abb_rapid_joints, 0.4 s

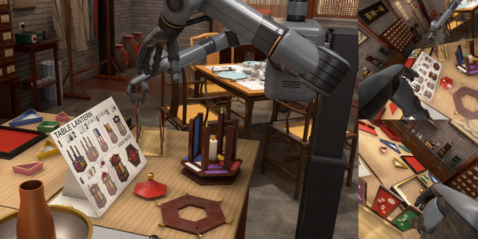R joints 61 61 -78 86 59 -38 41, 697 -247 174, -1 0 -100, 97 22 -1, 28, tips 17 25 123, 26 69 124, 6 69 124, -13 40 66. L joints -44 84 71 115 120 -84 -25, 389 447 473, -1 1 -100, -76 65 1, 96, tips 17 13 122, 29 -105 124, 6 -107 124, -18 -107 121. Torso joints 783. Base. Camera 113 1440 712, 21 -92 -33, -97 -23 3
T_ROB_R: MoveAbsJ [61.1,61.2,-78.1,86.5,58.8,-37.9,40.9], vmax, fine, tool0;
T_ROB_R: g_MoveTo 27.6;
T_ROB_R: Set_thumb [16.9,25.0,123.0];
T_ROB_R: Set_index [25.5,69.1,124.5];
T_ROB_R: Set_middle [5.6,69.1,124.5];
T_ROB_R: Set_ring [-13.1,40.2,66.3];
T_ROB_L: MoveAbsJ [-43.9,83.6,71.1,115.4,119.8,-83.9,-25.3], vmax, fine, tool0;
T_ROB_L: g_MoveTo 96.0;
T_ROB_L: Set_thumb [16.9,12.9,121.9];
T_ROB_L: Set_index [28.9,-104.9,123.9];
T_ROB_L: Set_middle [5.6,-106.8,124.5];
T_ROB_L: Set_ring [-18.0,-107.0,121.0];
Set_torso [783.2];
Set_base [0.0,0.0,0.0];

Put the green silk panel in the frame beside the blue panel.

T_ROB_R: g_MoveTo 20.4;
T_ROB_R: Set_thumb [16.9,29.0,123.0];
T_ROB_R: Set_index [25.5,65.1,124.5];
T_ROB_R: Set_middle [5.6,64.1,124.5];
T_ROB_R: Set_ring [-13.3,40.3,65.6];
T_ROB_L: Set_thumb [16.8,12.6,122.0];
T_ROB_L: Set_index [29.1,-105.9,123.5];
T_ROB_L: Set_middle [5.6,-106.1,125.1];
